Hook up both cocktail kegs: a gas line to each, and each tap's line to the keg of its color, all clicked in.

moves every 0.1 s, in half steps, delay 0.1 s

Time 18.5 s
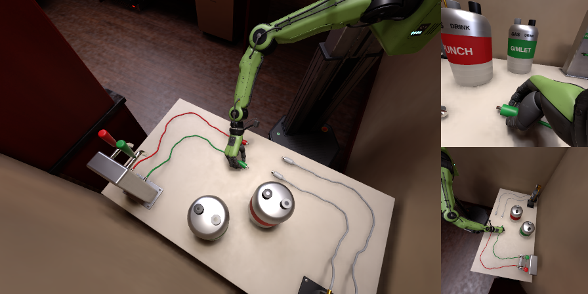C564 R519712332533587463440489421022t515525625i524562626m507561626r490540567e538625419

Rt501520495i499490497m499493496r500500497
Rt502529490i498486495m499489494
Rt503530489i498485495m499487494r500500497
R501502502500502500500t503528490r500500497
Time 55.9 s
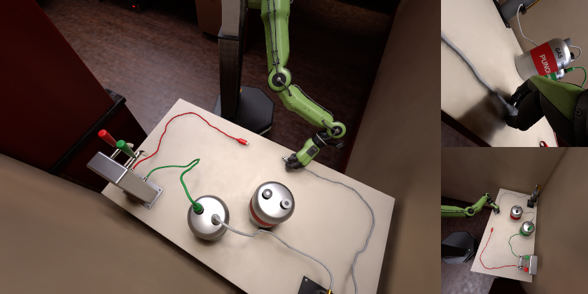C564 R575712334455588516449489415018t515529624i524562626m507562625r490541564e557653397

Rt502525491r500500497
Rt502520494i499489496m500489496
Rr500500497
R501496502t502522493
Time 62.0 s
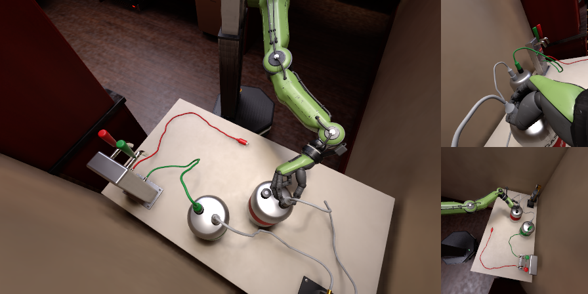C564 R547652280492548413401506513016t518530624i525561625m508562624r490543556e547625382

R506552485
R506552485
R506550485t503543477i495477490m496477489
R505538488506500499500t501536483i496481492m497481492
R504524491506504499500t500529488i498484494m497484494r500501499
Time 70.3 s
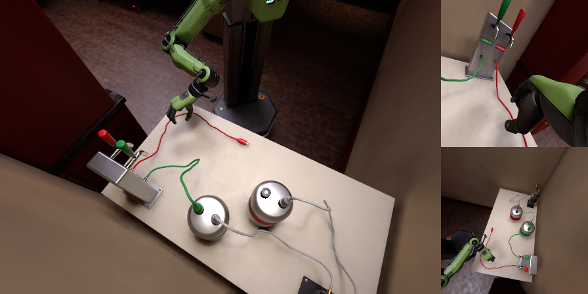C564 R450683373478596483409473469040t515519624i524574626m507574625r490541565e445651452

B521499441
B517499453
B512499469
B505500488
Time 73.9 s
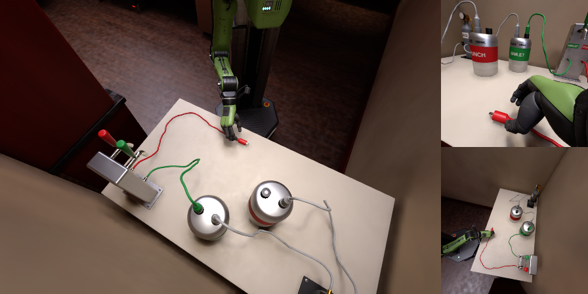C564 R516703364538587467454487412040t515519624i524574626m507574625r490541565e496685472

R517536486501498497500
R512528489
R509520492500498500500t500505500i500495500m500495500
R505512497i500494500
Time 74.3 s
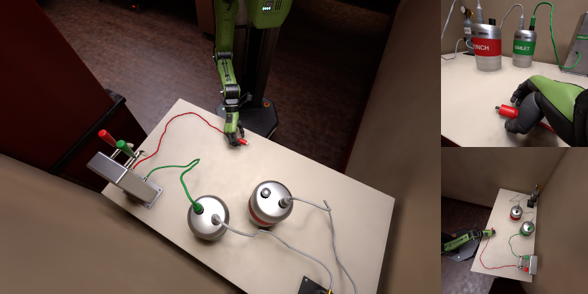C564 R520711361540586469455488411040t515519624i524574626m507574625r490541565e500685471

Rt500505500i500494500m500495500
Rt499504500i500494500m500495500
Rt499504500i500494500m500495500
Rt499504500i500494500m500495500
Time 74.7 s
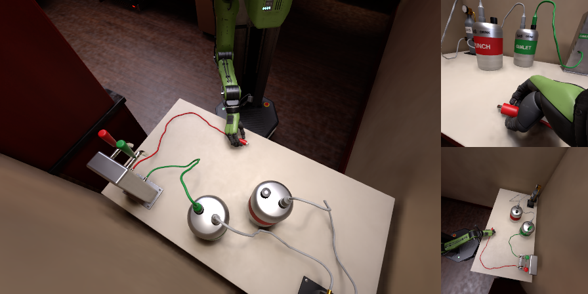C564 R520712361540586469456488411029t516524624i524567626m507568625r490541565e501685471

Rt499504500i500493500m500495500
Rt499505500i500493500m500495500
Rt499500500i500499499m500494500
Rm500494500
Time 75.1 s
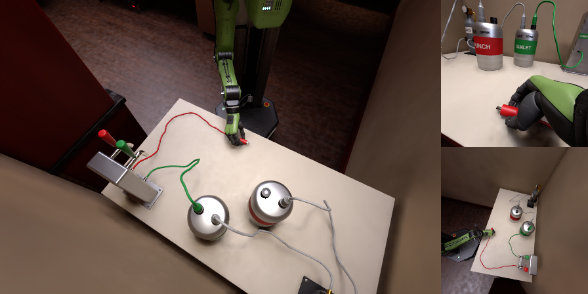C564 R520712361540586469456488411021t516526625i524561627m507562626r490541565e501685471

Rt499509498i499493498m499497498
Rt500521494i498487497m499493496r500500498
Rt502530490i497484495m499489494r500500497
Rt502532489i497483494m499488494
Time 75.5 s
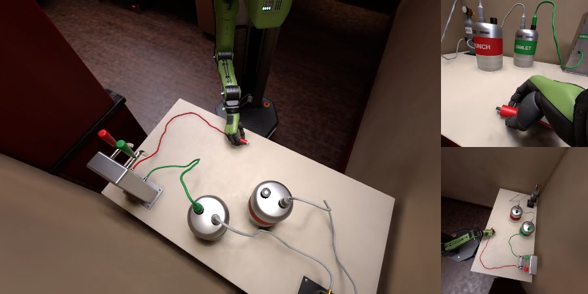C564 R520712361540586468456488411018t516526625i524559626m506560625r490541564e501685471

Ri497483493r500500497
Rt502530489r500500497
hold
Rt503530489r500501497
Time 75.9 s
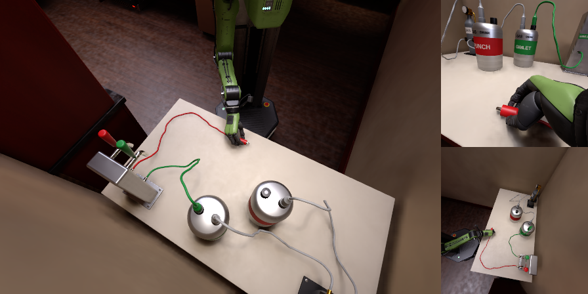C564 R520712361540586468456488411017t516527625i525559626m506560625r490541560e501685471

hold
R498500501
R497480502i496483493r500501498
R495454503
R494424501499500503500t503523493i497486495m500491496r500501498
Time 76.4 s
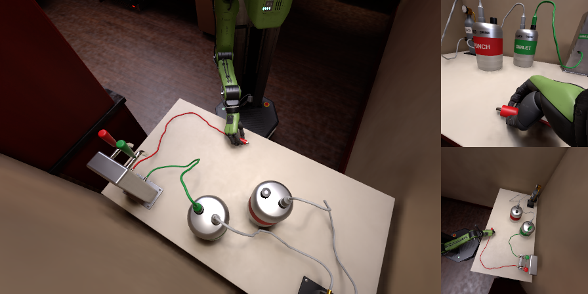C564 R520709361540586469456488411017t515527625i524559626m506560625r490542557e501685470

R495404496498496508500t503522493m500492496
R502396471491486521500
R510398444486474533500t503525492i497485495m500491496
R516408427486468540500t504528490i497483493m500489495
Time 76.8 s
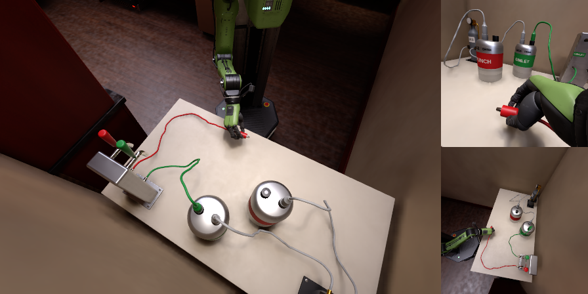C564 R519692359535588468460483410018t515527625i524559626m506560625r490543556e500685464

R519418420486466545500t504530489i497482493m500488495
R520428418487464546500
R520432418485464547500
R521436419485466547500t504527491i496484494m499489495
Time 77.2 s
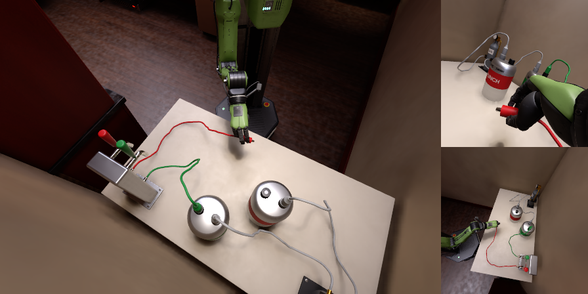C564 R522675343515592465491466406017t515527625i525559626m507560625r490543556e506680442

R521438419487466546500t503522493i497486495m499492496
R522440421488466548500
R522442421488466548500t503525492i497484494m499491496
R522442421489466550500t503528490i496483493m499490495
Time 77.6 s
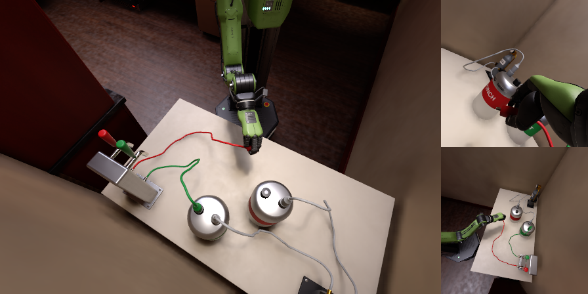C564 R526660323491589456531461414018t516527625i525559626m507560625r490543556e514668421

R521444424489468550500t504531488i496482492m499488494
R522446426489468550500i496482492
R521448426489468550500m499489495
R520450429488470548500t504530489
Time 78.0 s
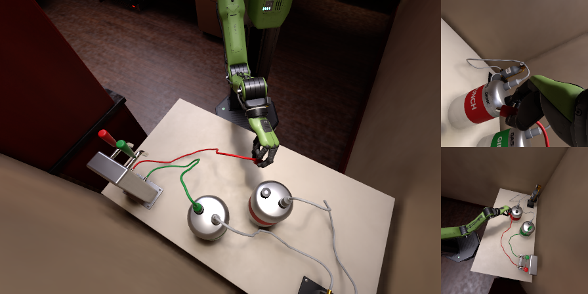C564 R529650309474580447559470425017t516527625i526558626m507560625r490543556e517658410

R520456434488470548500
R519466439489474545500
R516476447490476540500
R511498459493482532500
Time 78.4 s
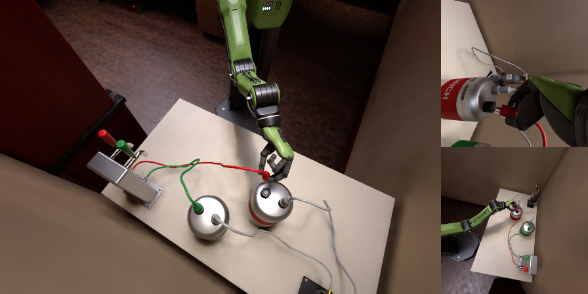C564 R533640294461564434580489442017t517527625i525559626m507560625r490543556e520645400

R510518469496486525500
R505530484496492514500
R503530496497498504500
R501520502
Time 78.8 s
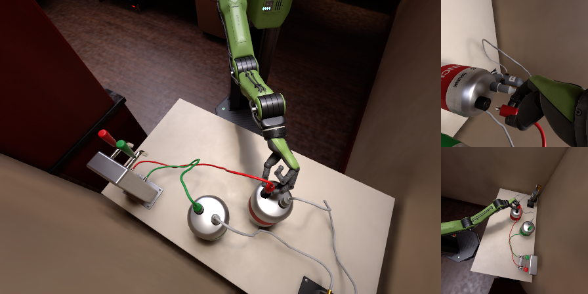C564 R534642286457554428587502450017t517527625i525559626m507559625r490543556e521640397

R501508502
hold
hold
Ri495481492
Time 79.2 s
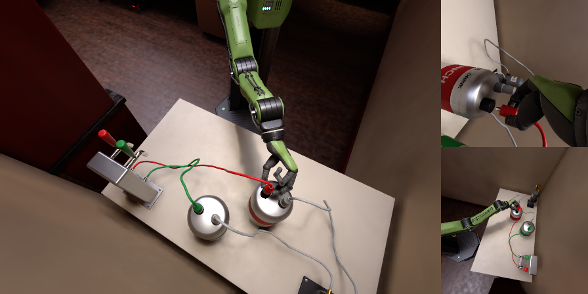C564 R534645287457554428587502450017t517527625i525559626m507559625r490543556e521642398

hold
hold
Rm499491496
hold
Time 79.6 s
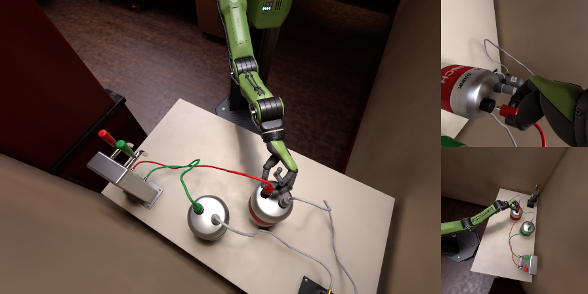C564 R534645287457554428587502450017t518527625i524559626m507559625r490543556e521642398

hold
hold
hold
R501504502
R502508503
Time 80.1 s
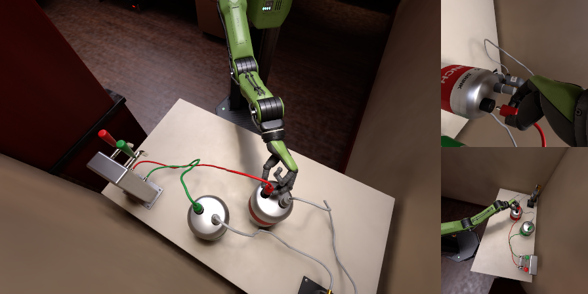C564 R534645287457554428587502450017t518527625i524559626m507559625r490543556e521642398

R502510503t501530489
R501508502
R501508502
R500510500
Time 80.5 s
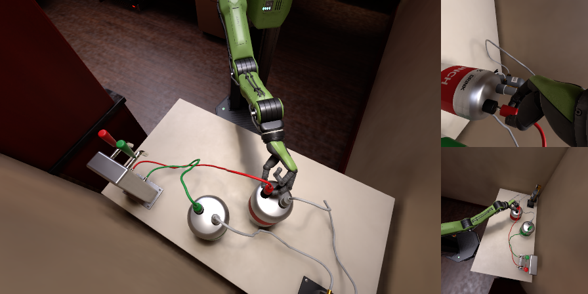C564 R535647287458554427587501450017t517527625i524559626m507559625r490543556e521643399

R500510500
R498510501
hold
R500502500
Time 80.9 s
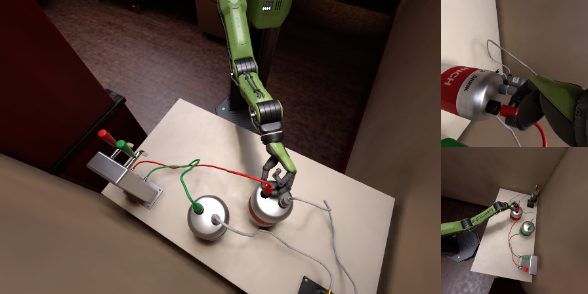C564 R535649287457554428587502450017t517527625i524559626m507559625r490543556e521644400

hold
hold
R500504500t502536485i496478490m499489495
R500514500t504547475i495472485m498483491
R498524501t505548474i494471485m498482491
